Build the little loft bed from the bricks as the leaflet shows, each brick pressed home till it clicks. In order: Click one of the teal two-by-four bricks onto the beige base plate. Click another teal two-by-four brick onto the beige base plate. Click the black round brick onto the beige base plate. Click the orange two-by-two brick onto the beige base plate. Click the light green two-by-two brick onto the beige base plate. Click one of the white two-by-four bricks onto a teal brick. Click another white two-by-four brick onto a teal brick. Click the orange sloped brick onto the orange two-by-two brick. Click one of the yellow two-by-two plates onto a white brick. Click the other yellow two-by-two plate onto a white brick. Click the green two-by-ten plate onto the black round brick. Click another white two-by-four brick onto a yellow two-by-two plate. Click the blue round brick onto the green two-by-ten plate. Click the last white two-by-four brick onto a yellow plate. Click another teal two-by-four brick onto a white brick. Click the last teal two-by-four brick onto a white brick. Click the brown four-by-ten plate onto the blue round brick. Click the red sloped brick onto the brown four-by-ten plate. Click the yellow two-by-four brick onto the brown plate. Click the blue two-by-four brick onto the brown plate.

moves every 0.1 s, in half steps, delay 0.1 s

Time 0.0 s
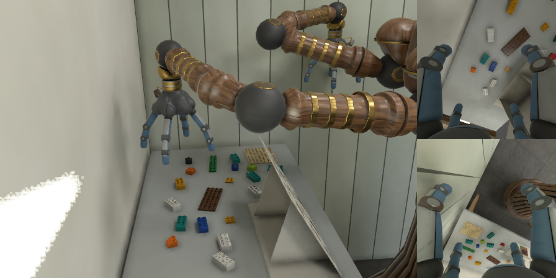C521 R632611689500600500478500402195t500390679i609500679m500609679r391500679e557551621 L471622543500600500522500598195t500610679i610500679m500390679r390500679e528567457

R502498499 L502498499
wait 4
R501496497
hold
R498496494
R492494491
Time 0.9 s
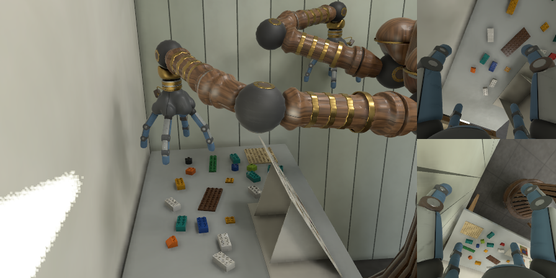C521 R632610689500600500478500402195t500390679i609500679m500609679r391500679e557550620 L471622543500600500522500598195t500610679i610500679m500390679r390500679e528567457

R472496475
R446500451
R428500435
R422500431
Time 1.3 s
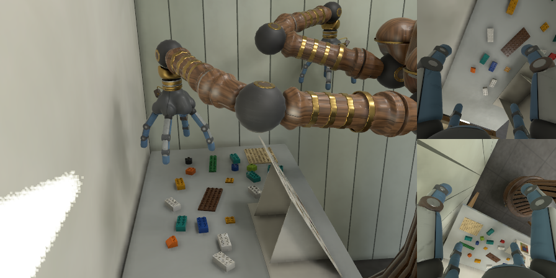C521 R623610682500600500478500402195t500390679i609500679m500609679r391500679e554553610 L471622543500600500522500598195t500610679i610500679m500390679r390500679e528567457

R423500433
R424502435e514506370
R438502446e520494389
R457500460e519494422
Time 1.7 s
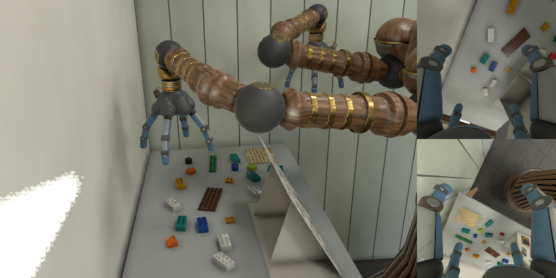C521 R606611667501600500478501402195t500390679i609500679m500609679r391500679e554559582 L471622543500600500522500598195t500610679i610500679m500390679r390500679e528567456

R476502480e516484452
R491502495e512478477
Re508482492
hold
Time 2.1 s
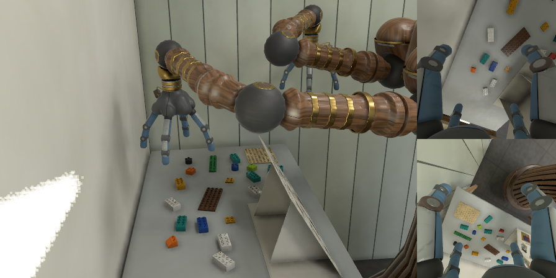C521 R601611663501600500478500403195t500390679i609500679m500609679r391500679e558555570 L471622543500600500522500598195t500610679i610500679m500390679r390500679e528567457

hold
hold
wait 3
R504498500
hold
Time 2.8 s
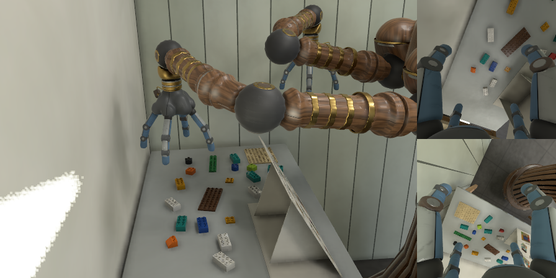C521 R601611663500600500478500402195t500390679i609500679m500609679r391500679e558554570 L471622543500600500522500598195t500610679i610500679m500390679r390500679e528567456

hold
hold
B500500504
B500500515
B500501530
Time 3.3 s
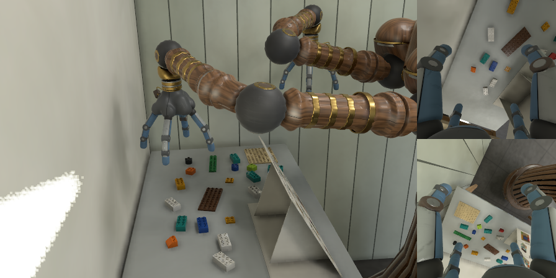C521 R600611663500600500479500402195t500390679i609500679m500609679r391500679e558554570 L471622541500600500521500598195t500610679i610500679m500390679r390500679e528567456

B500502543
B501502554
B501502563
B500502569
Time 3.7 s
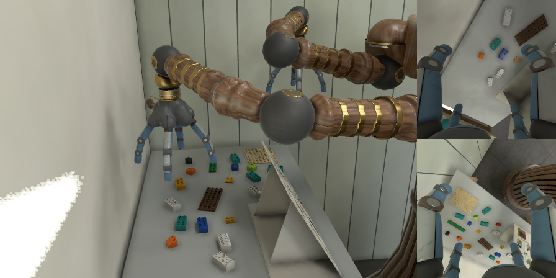C521 R582611651500600500493500400195t500390679i609500679m500609679r391500679e555553556 L472622512500600500507500600195t500610679i610500679m500390679r390500679e539567439

B500503572
B501503571
B501502566
B500502559
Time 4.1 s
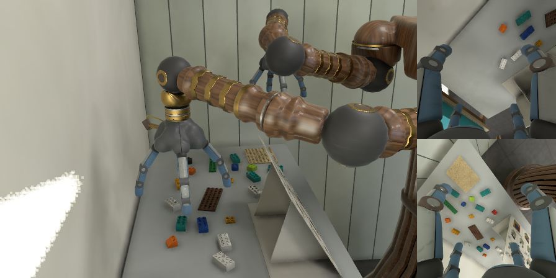C521 R560611628500600500515500401195t500390679i609500679m500609679r391500679e553554530 L482622469500600500485500599195t500610679i610500679m500390679r390500679e563567412

B500502550
B500501537
B500500523
hold
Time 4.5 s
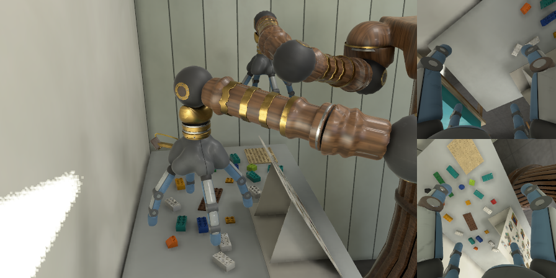C521 R548611612500600501528500404195t500390679i609500679m500609679r391500679e556554511 L493622444500600501472499596195t500610679i610500679m500390679r390500679e583567397

hold
hold
hold
hold
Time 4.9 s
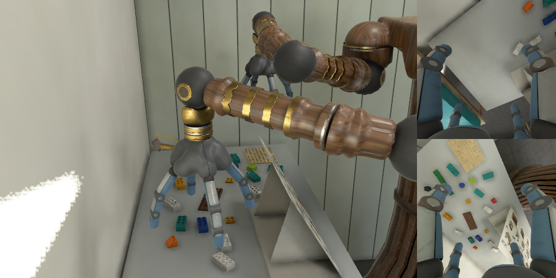C521 R547611612500600500529500404195t500390679i609500679m500609679r391500679e556554510 L493622444500600500471500596195t500610679i610500679m500390679r390500679e585567396

hold
R502494502 L502492502
R502486502e500492498 L502484504e495490506
R502476502e498480498 L502474504e496478504
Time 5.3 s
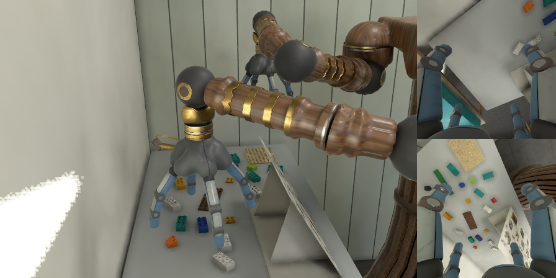C521 R548610612500600500529500404195t500390679i609500679m500609679r391500679e556553510 L493621443500600500471500596195t500610679i610500679m500390679r390500679e585567396

R502468502e498472498 L502466502e496470504
R502462502e500466498 L502460500e496466504
R502454502e500462498 L502454500e495460506
R502446502e502456498 L502444502e495456506
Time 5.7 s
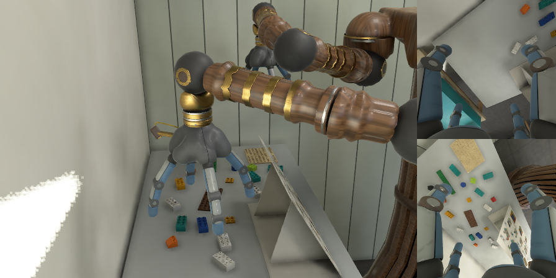C521 R548602612500600500529500404195t500390679i609500679m500609679r391500679e556546510 L493613443500600500471500596195t500610679i610500679m500390679r390500679e585560396

R504450502e502458498 L504448502e495458506
R504456502e500464498 L504454502e495462506
R502460502e498468498 L502458502e493464505
R502458502e498466498 L500458502e493462505
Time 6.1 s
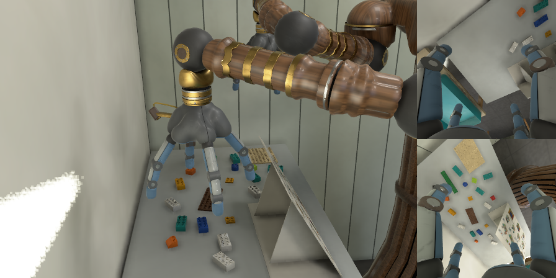C521 R548591612500600500529500404195t500390679i609500679m500609679r391500679e556536510 L493603443500600500471500596195t500610679i610500679m500390679r390500679e585550396

R502458502e500462498 L502458502e493462505
R502460502e500464498 L502458502e495462506
R502460502e500466498 L502456502e495462506
R502460502e500466498 L502458502e493464505
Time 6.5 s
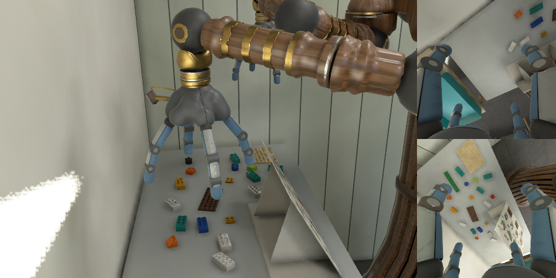C521 R548582612500600500529500404195t500390679i609500679m500609679r391500679e556527510 L493594443500600500471500596195t500610679i610500679m500390679r390500679e585541396

R502462502e498466498 L504460502e494466503
R504460502e498464498 L504458502e496464504
R504456502e500462498 L502456502e495460506
R502458502e500464498 L502458502e493462505
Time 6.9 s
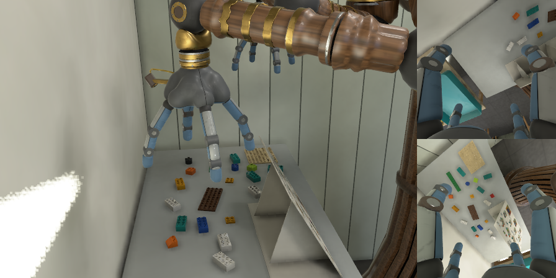C521 R548573612500600500529500404195t500390679i609500679m500609679r391500679e556518510 L493585443500600500471500596195t500610679i610500679m500390679r390500679e585532396

R502456502e500464498 L502454502e493460505
R502456502e500464498 L502454502e493460505
R502458502e500464498 L502456502e493462505
R502460502e498466498 L504460502e493464505
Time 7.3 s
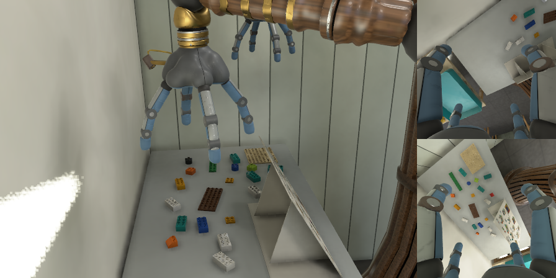C521 R548564612500600500529500404195t500390679i609500679m500609679r391500679e556509510 L493575443500600500471500596195t500610679i610500679m500390679r390500679e585522396

R502456502e500462498 L504456502e495460506
R504460504e500464498 L502458502e495462506
R504464504e500468498 L502460502e493466505
R502464502e498470498 L502462504e493468505
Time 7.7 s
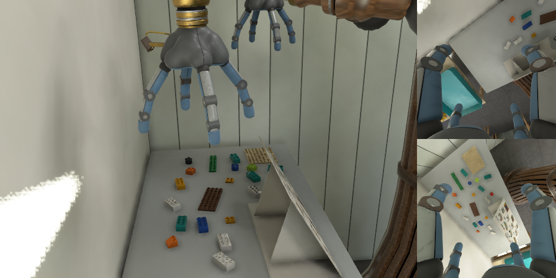C521 R548555612500600500529500404195t500390679i609500679m500609679r391500679e556499510 L493566443500600500471500596195t500610679i610500679m500390679r390500679e585513396

R502460502e498468496 L502460502e493464505
R502464502e498468498 L502464502e496464504
R502472502e498472496 L504470502e496470504
R504480502e500484496 L504480502e496482504
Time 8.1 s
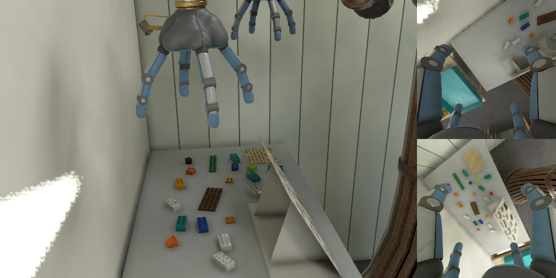C521 R547547612500600500529500404195t500390679i609500679m500609679r391500679e556491510 L493558443500600500471500596195t500610679i610500679m500390679r390500679e585505396

Re500496498 L502488502e493492505
R502496502
L502496502
hold
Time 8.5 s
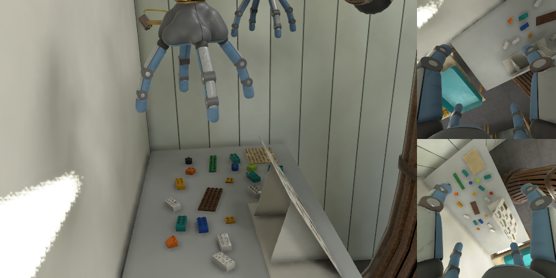C521 R548546612500600500529500404195t500390679i609500679m500609679r391500679e556488510 L493557443500600500471500596195t500610679i610500679m500390679r390500679e585501396

hold
hold
E490503
E465509
E433517
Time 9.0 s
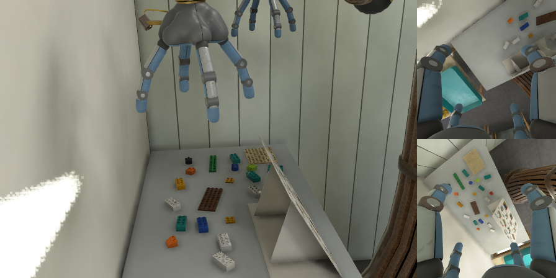C521 R548545612500600500529500404195t500390679i609500679m500609679r391500679e556488510 L493557443500600500471500596195t500610679i610500679m500390679r390500679e585501396

E408523
E401525
E415522
E445514
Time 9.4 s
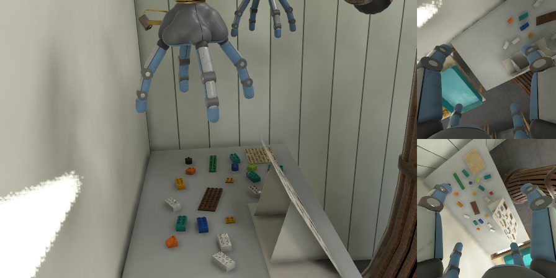C521 R548545612500600500529500404195t500390679i609500679m500609679r391500679e556488510 L493557443500600500471500596195t500610679i610500679m500390679r390500679e585501396

hold
hold
hold
hold
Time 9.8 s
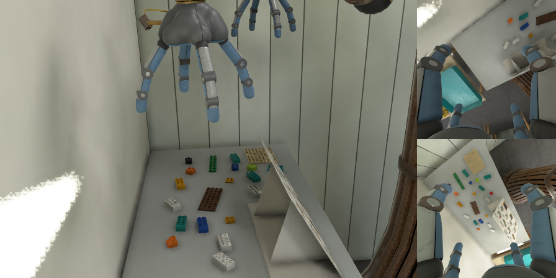C521 R548545612500600500529500404195t500390679i609500679m500609679r391500679e556488510 L493557443500600500471500596195t500610679i610500679m500390679r390500679e585501396

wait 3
Ri506500498r494500498
Ri516500493r484500493
Ri524500488r476500488
Ri528500483r472500483
Ri519500487r481500487
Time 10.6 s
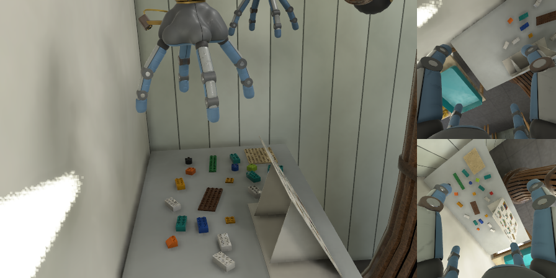C521 R548545612500600500529500404195t500390679i625500673m500609679r375500673e556488510 L493557443500600500471500596195t500610679i610500679m500390679r390500679e585501396

Ri512500490r488500490
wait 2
Rt500503500m500498500
R502496504t500508500m500492500
Rt500512500m500488500
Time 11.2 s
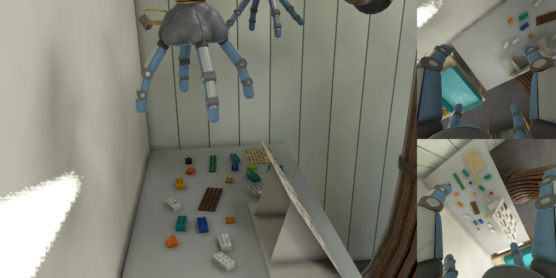C521 R548545612500600500529500404195t500391679i643500661m500609679r357500661e556488510 L493557443500600500471500596195t500610679i610500679m500390679r390500679e585501396

R503496503t500510500m500489500r497500497
R503496503t500507500m500489500
R502496504500502500500t500505500m500489500
Rt500505500i503500497m500489500
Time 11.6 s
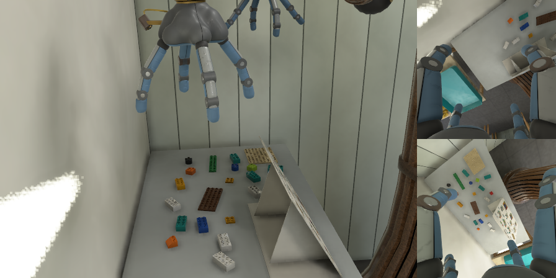C521 R548545612500600500529500404170t500405679i643500661m500594679r358500661e556488510 L493557443500600500471500596195t500610679i610500679m500390679r390500679e585501396

R500498504500502500500t500506500m500489500
R501500506t500507500m500489500
R500504509500504500500t500508500m500489500
R497522517500514500500t500508500m500489500
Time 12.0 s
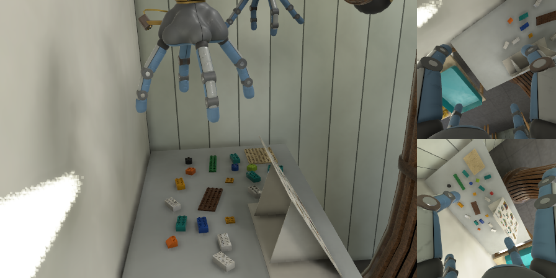C521 R547544612500600500527500404149t500412679i642500661m500580679r358500661e555488511 L493557443500600500471500596195t500610679i610500679m500390679r390500679e585501396

R491542528501522502500t500508500m500489500
R486562537499528503500t500508500m500488500
R482578543498534501500t500508500m500488500
R483588545500536500500t500508500m500488500
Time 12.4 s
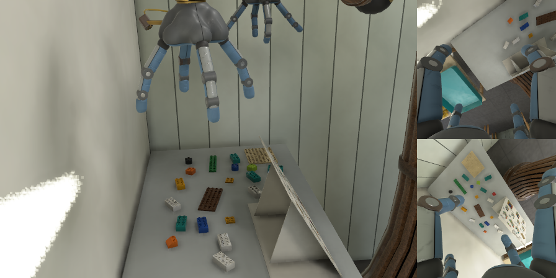C521 R545553617500600500512500401124t500423679i642500661m500567679r358500661e549494515 L493557443500600500471500596195t500610679i610500679m500390679r390500679e585501396

R483592545503536501500t500510500m500487500
R485592544501536502500t500511500m500487500
R487592543501534502500t500512500m500487500
R486592542501534502500t500512500m500487500
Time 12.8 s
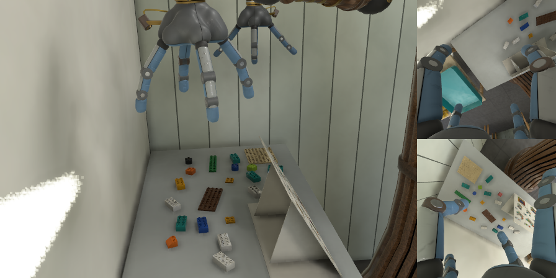C521 R540573627501600500484500401097t500435679i642500661m500551679r358500661e539507524 L493557443500600500471500596195t500610679i610500679m500390679r390500679e585501395

R483592541501534502500t500513500m500487500
R484592542503532501500t500513499m500494499e480568533 Le491504509
R483594541503532501500t500513499m500493499
R485594540501532502500t500513500
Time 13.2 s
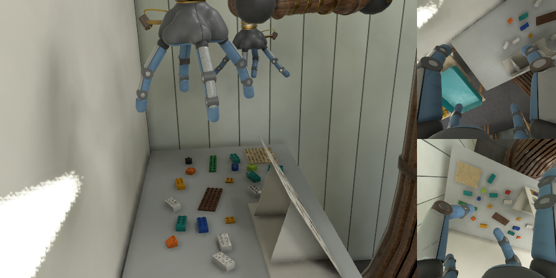C521 R537594636501600500460500408066t500452679i642500661m500537679r358500661e533520533 L493557443500600500471500596195t500610679i610500679m500390679r390500679e585501396

R485592540501532502500t500511500m500497500
R485594540503532501500t500503498i503500497m500492497r497500497
R484594538503532501500t500501500i504500496m500499500r496500496
R484594538501532502500t500503499i504500496m500497499r496500496
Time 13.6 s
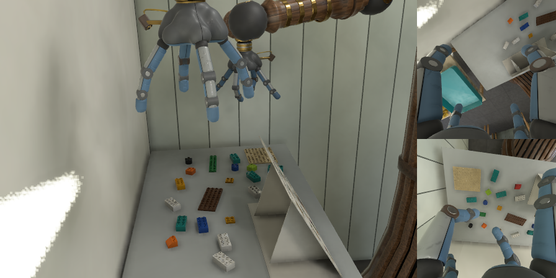C521 R533615644501600500438500421047t500465678i642500662m500532678r358500662e529532542 L493557444500600500471500596195t500610679i610500679m500390679r390500679e585501396

R484594538502532504500t500510497i502500499m500490496r498500499
R484594538503532501500t500500501i505500495m500503501r495500496e498554538
R484592536503534501500t500499500i504500496m500500501
R484594536501534502500t500497502i504500497m500507503
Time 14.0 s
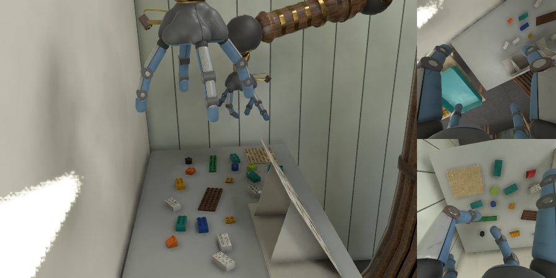C521 R529637653501600500421501439036t500470677i642500661m500526676r357500661e527542553 L493557444500600500471500596195t500610679i610500679m500390679r390500679e585501395

R484594538501534502500
R484594538503534501500
R485592535503532501500
R488582527502526504500m500501500
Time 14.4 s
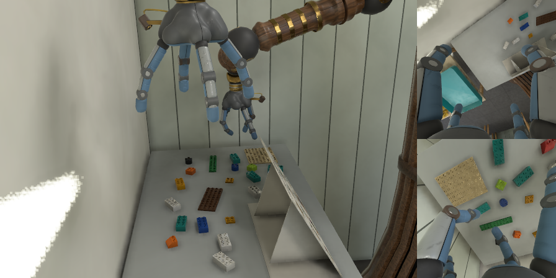C521 R525658661501600499407501462045t500467679i646500657m500532679r354500658e526551565 L493557444500600500471500596195t500610679i610500679m500390679r390500679e585501395

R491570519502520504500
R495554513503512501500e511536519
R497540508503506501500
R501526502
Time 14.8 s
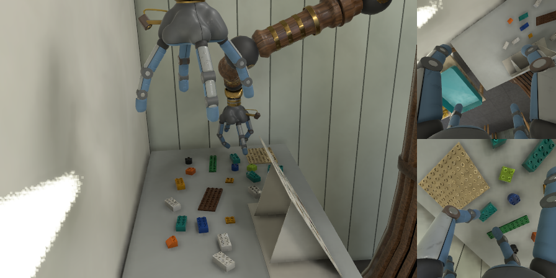C521 R523675666501600500403501478046t500467679i646500657m500533679r354500658e527559573 L493556444500600500471500596195t500610679i610500679m500390679r390500679e585501395

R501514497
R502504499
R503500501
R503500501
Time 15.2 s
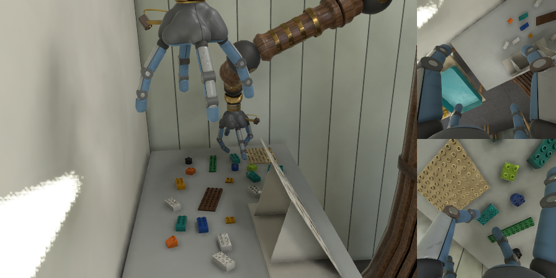C521 R523679666500600500402500479046t500467679i646500657m500533679r354500658e528561574 L493557444500600500471500596195t500610679i610500679m500390679r390500679e585501395

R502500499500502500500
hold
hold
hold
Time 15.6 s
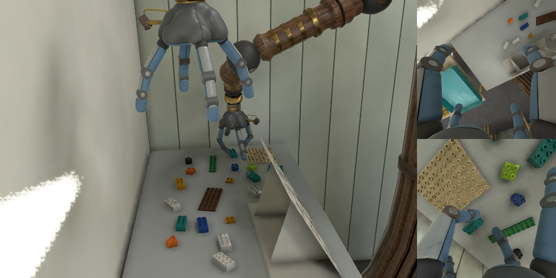C521 R523679666500600500402500479046t500467679i646500657m500533679r354500658e528561574 L493557444500600500471500596195t500610679i610500679m500390679r390500679e585501396

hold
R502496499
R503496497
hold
